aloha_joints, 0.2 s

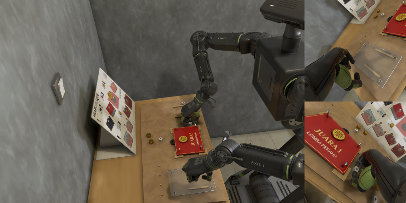R joints 84 41 -118 126 24 -67 98, 405 -115 10, 1 0 -100, 99 16 1, 4, tips 18 33 105, 18 61 107, 7 43 73, -10 40 64, -21 39 58. L joints 100 78 -113 119 71 -42 24, 440 294 107, 0 -1 -100, -91 42 0, 17, tips 17 -24 107, 17 -69 107, 6 -44 74, -10 -40 66, -22 -39 59. Torso joints 424. Base. Camera 550 970 992, 2 -80 -59, -99 6 -11
[1.739, 1.365, -1.967, 2.084, 1.238, -0.737, 0.422, 0.18, 0.017, -0.024, 0.107, 0.017, -0.069, 0.107, 0.006, -0.044, 0.074, -0.010, -0.040, 0.066, -0.022, -0.039, 0.059, 1.462, 0.721, -2.068, 2.204, 0.427, -1.177, 1.714, 0.04, 0.018, 0.033, 0.105, 0.018, 0.061, 0.107, 0.007, 0.043, 0.073, -0.010, 0.040, 0.064, -0.021, 0.039, 0.058, 0.424, 0.000, 0.000, 0.000]

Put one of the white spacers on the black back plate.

[1.739, 1.365, -1.967, 2.085, 1.238, -0.737, 0.422, 0.18, 0.017, -0.025, 0.107, 0.017, -0.070, 0.107, 0.006, -0.044, 0.074, -0.010, -0.040, 0.065, -0.022, -0.039, 0.059, 1.474, 0.724, -2.058, 2.220, 0.448, -1.196, 1.713, 0.00, 0.018, 0.036, 0.104, 0.018, 0.057, 0.106, 0.007, 0.043, 0.070, -0.010, 0.040, 0.061, -0.020, 0.039, 0.055, 0.424, 0.000, 0.000, 0.000]
